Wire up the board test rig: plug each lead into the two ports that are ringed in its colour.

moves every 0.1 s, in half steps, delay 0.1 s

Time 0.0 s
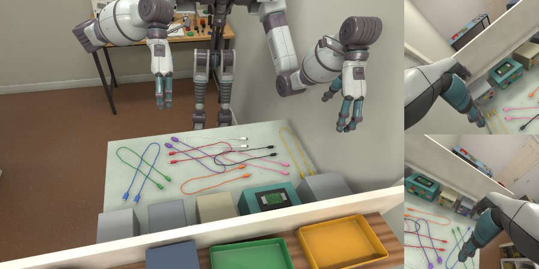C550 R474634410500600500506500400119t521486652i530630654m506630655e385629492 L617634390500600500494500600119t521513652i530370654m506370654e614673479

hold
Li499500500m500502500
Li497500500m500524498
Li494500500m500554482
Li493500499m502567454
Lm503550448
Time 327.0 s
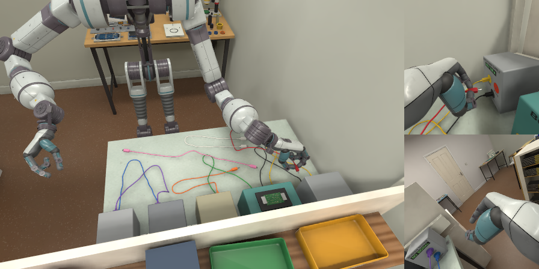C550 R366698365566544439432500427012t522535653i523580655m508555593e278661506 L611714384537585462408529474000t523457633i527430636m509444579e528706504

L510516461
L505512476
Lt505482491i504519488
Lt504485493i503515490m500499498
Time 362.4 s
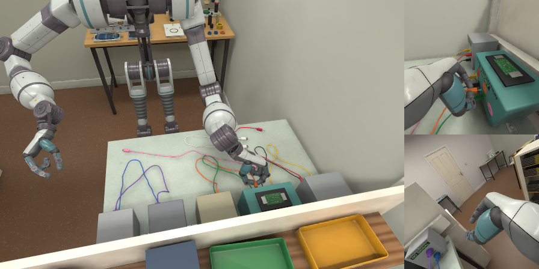C550 R366698365566544439432500427012t522535653i523580655m508555593e278661506 L564717366513586451404499473000t522456633i527430637m509444578e520706495

hold
Lm500501501
hold
L500500500500498500500
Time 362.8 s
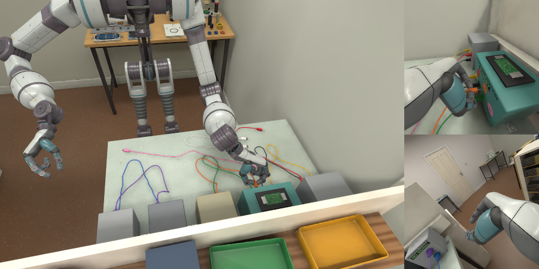C550 R366698365566544439432500427012t522535653i523580655m508555593e278661506 L564717366513586451404499473000t523457633i527430636m509444577e520706496

L502500494498492499500
L502498488496484499500
L501498485496486499500
L500498487
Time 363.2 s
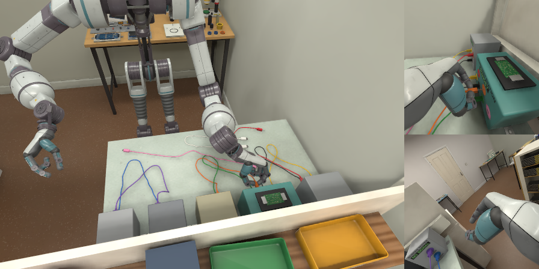C550 R366698365566544439432500427012t522535653i523580655m508555593e278661506 L565717365517585450406499466000t523457633i527430636m509444577e519706493

L503500493
L502500494
L502500494
L500500494
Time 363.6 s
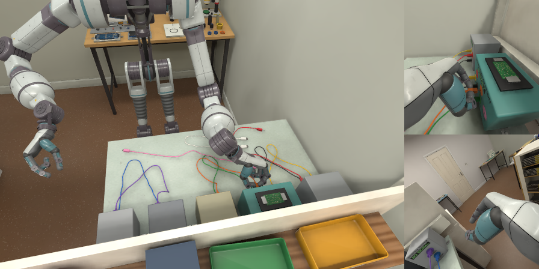C550 R366698365566544439432500427012t522535653i523580655m508555593e278661506 L565717363518585450406499465000t523457633i527430636m509444577e517705491

hold
Lt504488495i503512493m500500501
Lt504486494i503514491
Lt504484492i503516489
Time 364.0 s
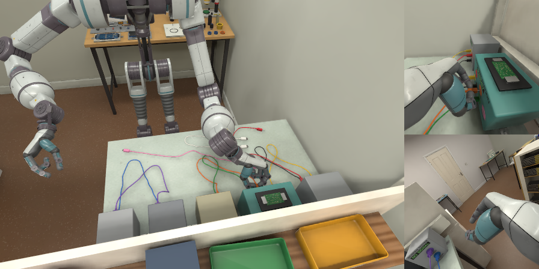C550 R366698365566544439432500427012t522535653i523580655m508555593e278661506 L565717362518585450406499465000t523456633i528430636m509444578e517705490

Lt504482491i503518488
L501500498t504486493i502515490m500499499
L500500494t504484493i502516490
L500502489t504487494i501514491e507494492
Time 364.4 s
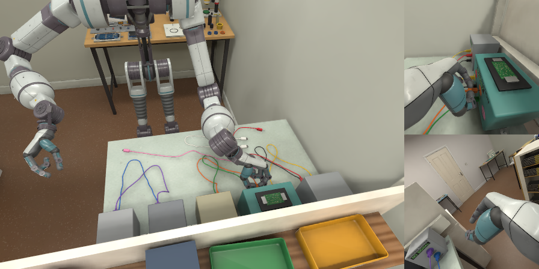C550 R366698365566544439432500427012t522535653i523580655m508555593e278661506 L565717362518585450406499465000t523456633i531430636m509444578e517705490

L500502487t504484493i500516490m500500501e515492493
L502504488t505482490i504519488e519492494
L502502488t505479489i504521486
L501502485t506478488i505523485
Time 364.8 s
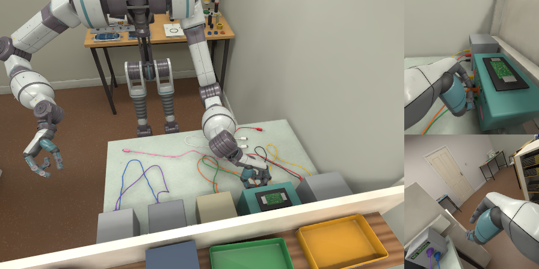C550 R366698366566544439432500427012t522535653i523580655m508555593e278661506 L565717361518585450406499465000t523456632i528430636m509444578e520704489

L500502487
L500502487t506478488
L500502487e514490492
L501502485e518488492
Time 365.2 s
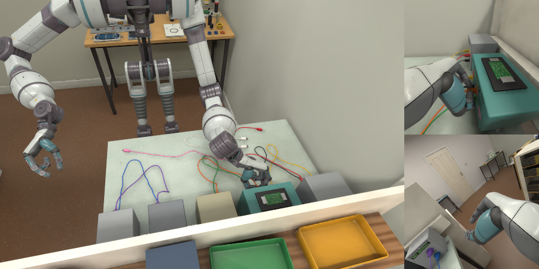C550 R366698366566544439432500427012t522535653i523580655m508555593e278661506 L565717360518585450406499465000t522456632i527430636m509444578e520703488

L502502484e514490492
hold
L503502482
hold
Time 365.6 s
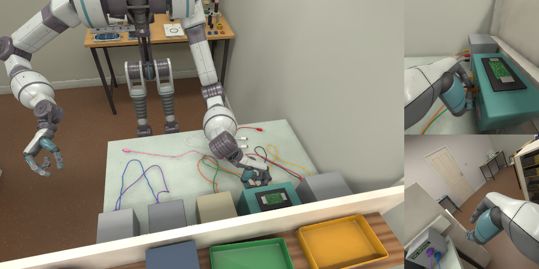C550 R366697366566544438432500427012t522535653i523580655m508555593e278661506 L565717360518584450406499465000t521456632i527430636m509444578e522702488

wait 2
L502502488
L501502492
L500502496
L499502497
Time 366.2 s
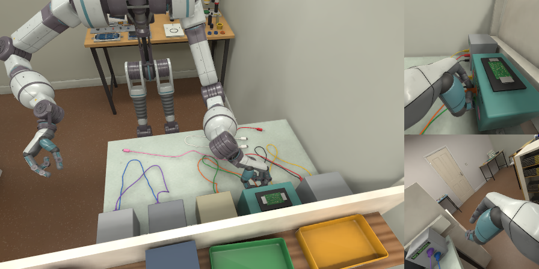C550 R366697366566544438432500427012t522535653i523580655m508555593e278661506 L565717359518584450406499465000t520456632i527430637m509444578e522702488

L498502499
Lt505483492i504518489
Lt501494498i501507497
L499502497t499500500i500499500
Lt500501500
Lt500502500i500499500
L501502498i500499500
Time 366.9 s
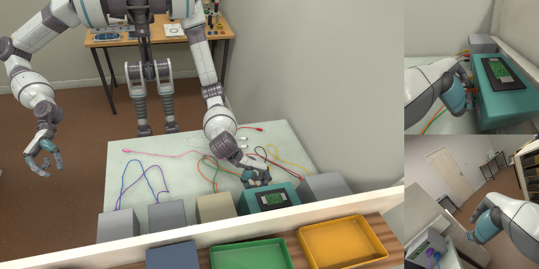C550 R366698366566544439432500427012t522535653i523580655m508555593e278661506 L565716359518585450406499465000t520456632i527428637m509444578e522702488

Lt500504500i499497500
Lt501507500i499492499m500501504
Lt502506500i499493498m500500507
Lt503503501i500496499m500500507
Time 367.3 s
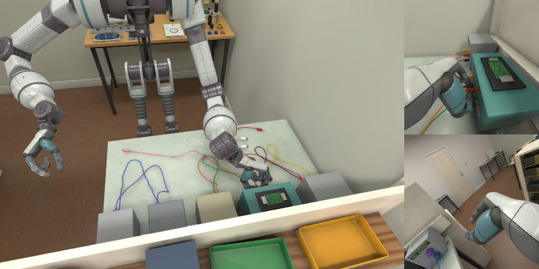C550 R366698365566544439432500427012t522535653i523580655m508555593e278661506 L565717359518585450406499465006t520460632i526425637m509444579e522702488

Lt503499501i500500499m500500507
Lm500501506
Li500501500m500501506
Lm500501504
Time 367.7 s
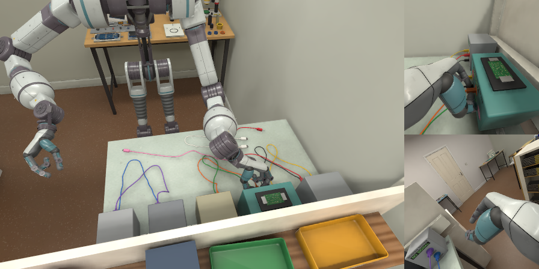C550 R366698365566544439432500427012t522535653i523580655m508555593e278661506 L565717359518585450406499465009t524463633i526421635m509445588e522702488

hold
hold
R519502511500498500500t499497500i499503500 L497480514t500504500i499496500
R542502524501496498500 L494462528500502500500
R565504537503494499500e513522499 L493452536502512501500
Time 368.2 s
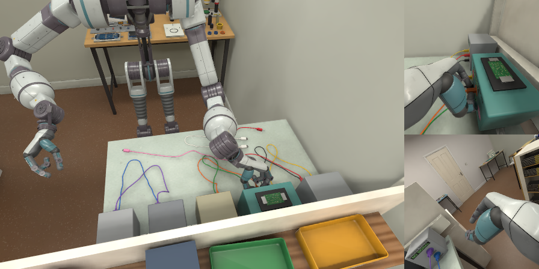C550 R367698366566544439432500427012t522535653i523581655m508555593e278661506 L565716360518585450406499465009t524463633i526421635m509446592e522702489

R576506543504492500500t500499500i500501500e513520494 L495460537506522502500i500499500
R589506548505490498500e516524491 L499472538507530503500
R596506551505488498500e522530491 L502482539507536503500
R599510554507488498500e527536491 L503496544507540503500
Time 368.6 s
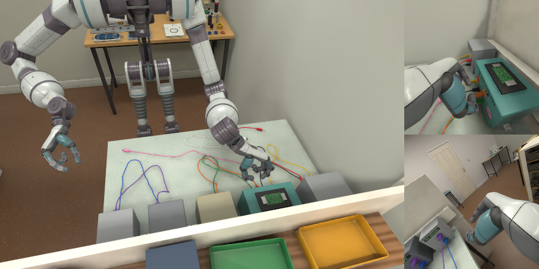C550 R382699374569544443436502423016t521533653i523583655m508555593e281666506 L564707367511586450403499477014t524466633i526417636m509446592e528704496

R599506554507488498500e529538490 L505500544508540501500
R600508557507488498500e533542491 L505506544508540501500
R599508556507486498500e536544490 L505508543508540501500
R599508554505486498500e540546489 L506510541508540501500
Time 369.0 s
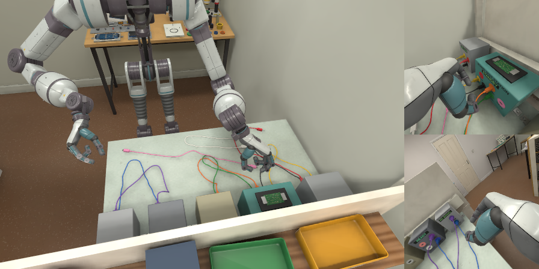C550 R403701386574546451442507419016t521533653i523583655m508555593e288675504 L564707376498589455400500504014t524466633i526417636m509446592e538703510

R599508554507486498500e545548489 L506512541508540501500
R601506555505488498500e551550489 L506510541506540500500
R601508555507488498500 L507512543507540498500
R600510557508488496500 L507514543507540498500e558468569
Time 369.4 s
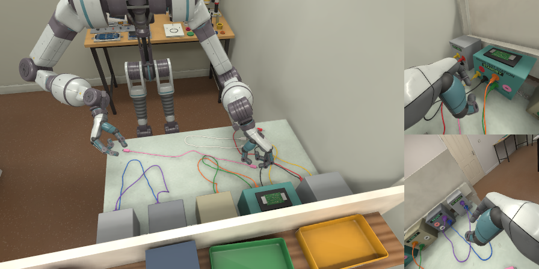C550 R423702397578547459449511414016t521533653i523583655m508555593e297685502 L565709385487591462405500531014t524466633i526417636m509446592e548700523

R599506554508486496500 L506510541507540498500e557464564
R597510554507486498500 L506512541505538498500e556460562
R594508550507488498500 L506514541505538498500e552458560
R587508547505490498500 L506514541506538496500
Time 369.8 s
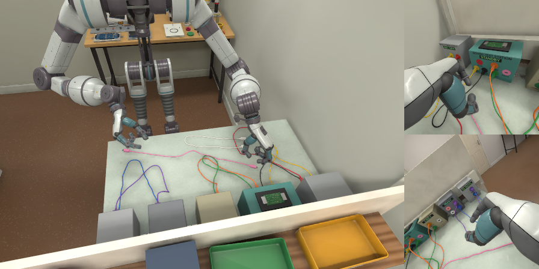C550 R443704409582547469457516411016t521533653i523583655m508555593e310696501 L565712393480594471417500555014t524466633i526417636m509446592e559694536

R576504541505492498500e558536500 L506512541506540496500
R559506535e549528501 L504514542506540496500
R544502525502496501500e538522501 L504514540506540496500
R526504516500498500500e524514505 L504514540504540495500
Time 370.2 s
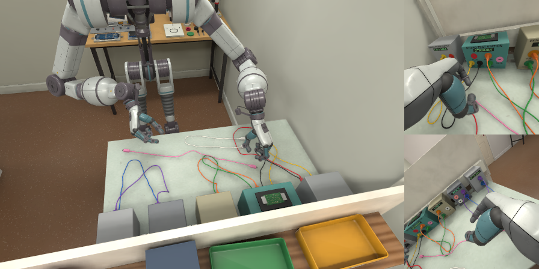C550 R459705418584547474462519410016t521533653i523583655m508555593e322704501 L566715402478596481435500576014t524466633i526417636m509446592e569684547

R511500506e510506502 L504514540504538495500
R502500501e502502501 L504516540504538495500
L504518540504538495500
L505520538502540494500
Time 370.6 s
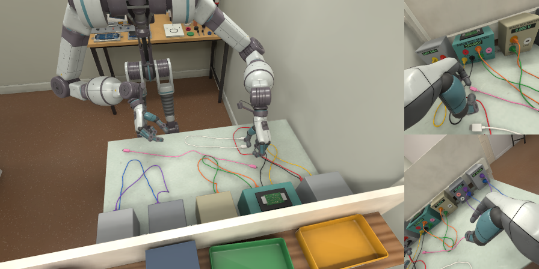C550 R463705420584547475462519409016t521533653i523583655m508555593e325706502 L567718410478597490457500591014t524466633i526417636m509446592e578673555

L505520538502540494500
L503522537502538494500
L503524537502538494500
L502528535500538494500
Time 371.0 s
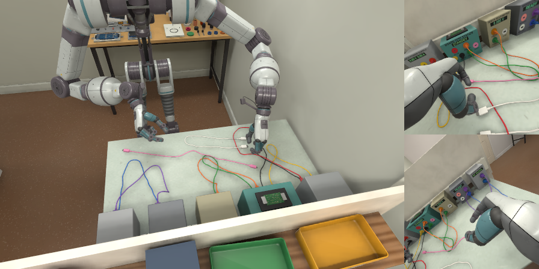C550 R463705420584547475463519409016t521533653i523583655m508555593e325706502 L567722418482598497484500599014t524466633i526417636m509446592e585662560

L503528533500536494500
L503532533500526496500
L502532529501516498500
L501522520
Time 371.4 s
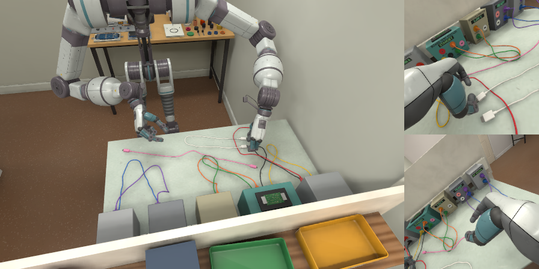C550 R463705420584547475463519409016t521533653i523583655m508555593e325706502 L568728425486599501508500600014t524466633i526417636m509446592e588654563

L501510509
hold
hold
hold
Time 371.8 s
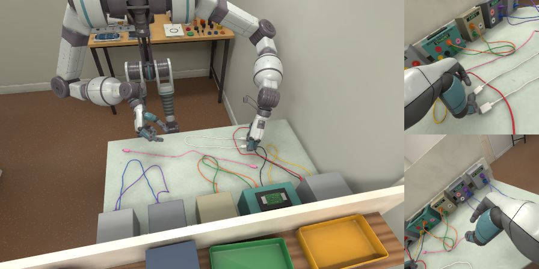C550 R463705420584547475463519409016t521533653i523583655m508555593e325706502 L568731428486599502510500599014t524466633i526417636m509446592e588654564

L509506504500502500500
L519514507
L521522508
L515524506499502502500
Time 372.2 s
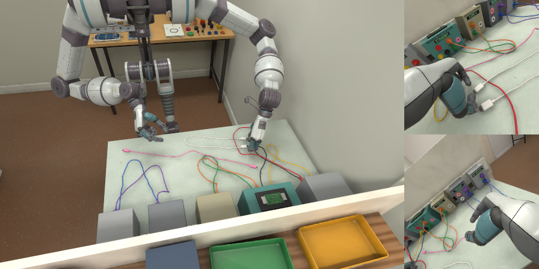C550 R463705420584547475463519409016t521533653i523583655m508555593e325706502 L570732429487599502511499599014t524466633i526417636m509446592e588653564

L509522505
L504518501
L494512500
L486506497
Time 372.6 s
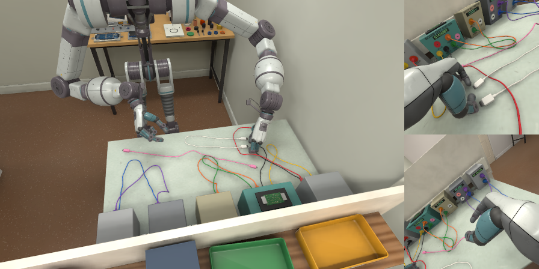C550 R463705420584547475463519409016t521533653i523583655m508555593e325706502 L572737430486599502512500599014t524466633i526417636m509446592e588655564

L480500497
L476500495
L476502495
L480502497
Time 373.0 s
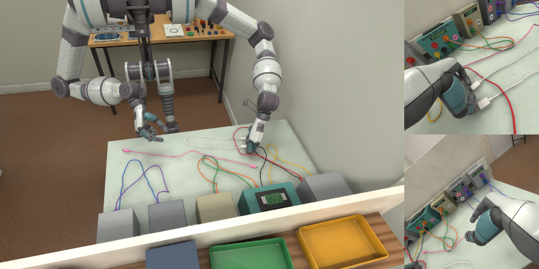C550 R463705420584547475463519409016t521533653i523583655m508555593e325706502 L568737429486599502512500599014t524466633i526418635m509446592e587656564

L487504500
hold
hold
L500506500t501498500i500502500
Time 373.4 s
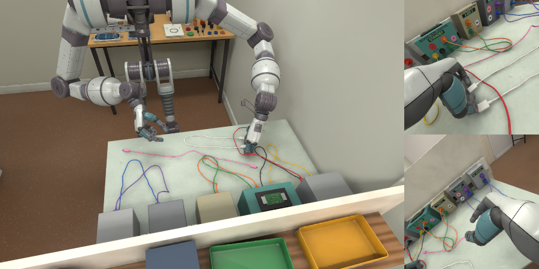C550 R463705420584547475463519409016t521533653i523583655m508555593e325706502 L566737428486599502512500599014t524466633i526418635m509446592e586658563

Lt501495500i501505500
hold
Li500505500
Lt500498500i500505500
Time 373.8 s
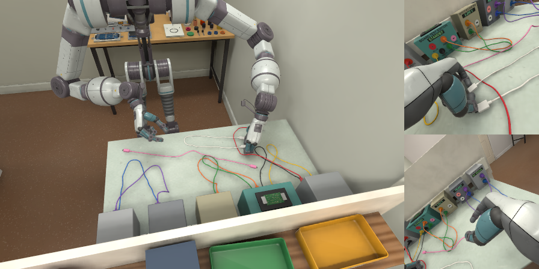C550 R463705420584547475463519409016t521533653i523583655m508555593e325706502 L566737428486599502512500599008t524462633i527422635m509446592e586658563

hold
Lt500503500i500499500
Lt500500499i500501499
Lt501497498i501503498m500500496
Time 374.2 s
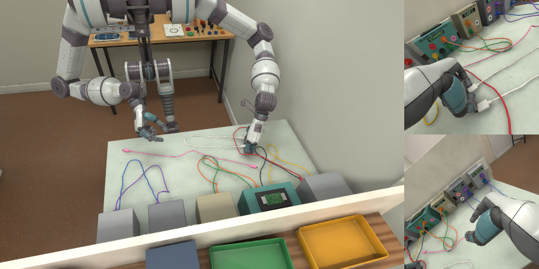C550 R463705420584547475463519409016t521533653i523583655m508555593e325706502 L565737428486599502512500599007t524462633i527425635m509446592e586658563

Lt501495498i501505498
Lm500500496
Lt501494499i501505499m500500496
Lm500500496
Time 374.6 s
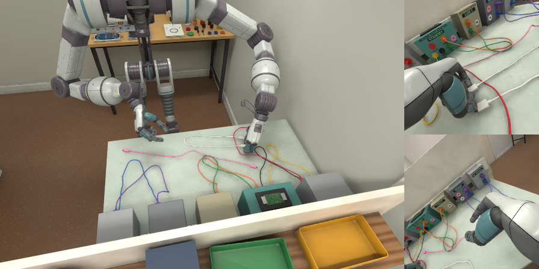C550 R463705420584547475463519409016t521533653i523583655m508555593e325706502 L566737428486599502512500599004t524461632i527427634m509445588e586658563

Lm500500496
Lt501494499i500505499m500500496
Li500506498m500500496
L500494500m500500496
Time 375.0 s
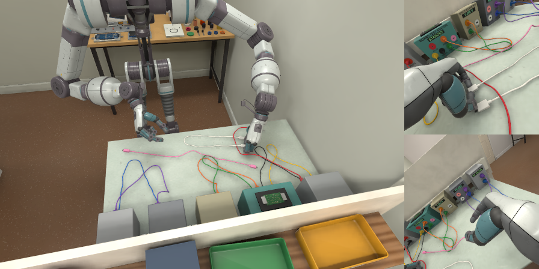C550 R463705420584547475463519409016t521533653i523583655m508555593e325706502 L565737428486599502512500599003t524460632i527427634m509445583e586658563

L500480500
L496460499t501493498i501506498m500499498
L488446498500502500500
L475440497500504500500
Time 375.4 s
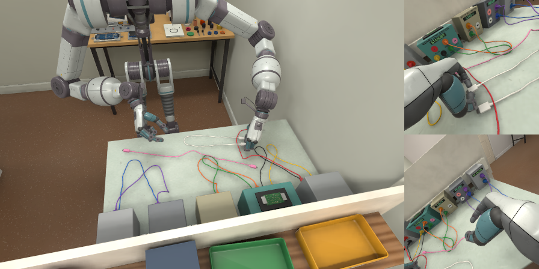C550 R463705420584547475463519409016t521533653i523583655m508555593e325706502 L565732428486599502512500599003t524460633i527427635m509445579e587655564

L466432494500506500500
L456430492500506500500
L448430489500508500500
L440440488500508500500
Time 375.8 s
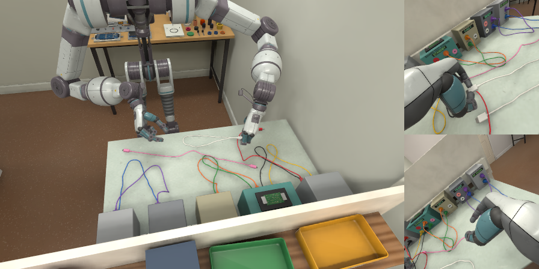C550 R463705420584547475463519409016t521533653i523583655m508555593e325706502 L558718427487599502516500599003t523460633i527427635m509444579e590650563

L433448486502508501500
L427462483502508501500
L423472478499508502500
L419486476499508502500
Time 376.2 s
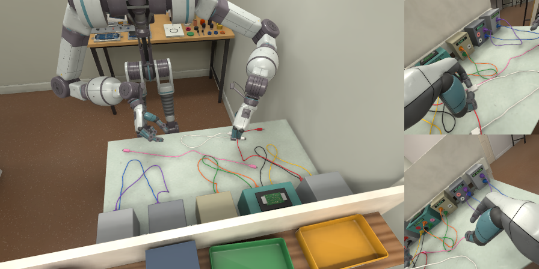C550 R463705420584547475462519409016t521533653i523583655m508555593e325706502 L544709424487599503521500598003t523460633i527427635m509444579e591651558

L415494475499508502500
L417506475500508500500
L419516476500506500500
R509506499 L422526475500506500500
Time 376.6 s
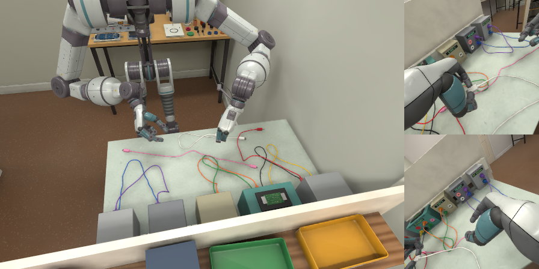C550 R463705420584547475462519409016t521533653i523583655m508555593e325706502 L527708419487599504527500596003t523460633i527427635m509444579e587662549

R523514496 L424534474499508502500
R542524490 L429542473499508502500
R556532487e555524491 L435550474500508500500t503494498m500500499
R566540484e564524488 L443552476500506500500
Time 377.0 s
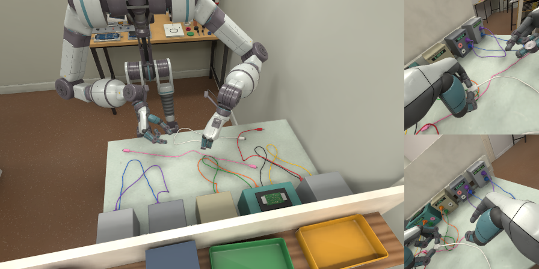C550 R469708419585547475463519409016t521533653i523583655m508555593e330708502 L512715414486599505531500595003t523460633i527427635m509444579e579674539

R573548482e570526490 L448550479498506499500
R570548484e570524494 L458542482498504499500
R561548486e559520496 L468534488
R546542492e545512500 L480520490
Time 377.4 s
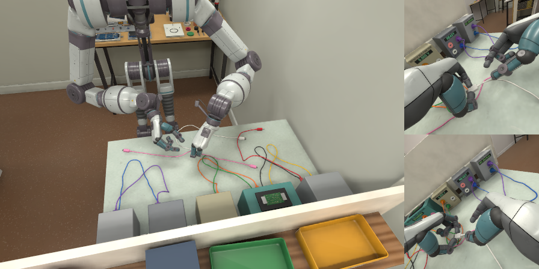C550 R483718415584547475463519409016t521533653i523583655m508555593e343713500 L502725410487599505535500594004t525460633i527427635m509444578e571683533

R533536493 L489512496
R518524496
R509514499
hold
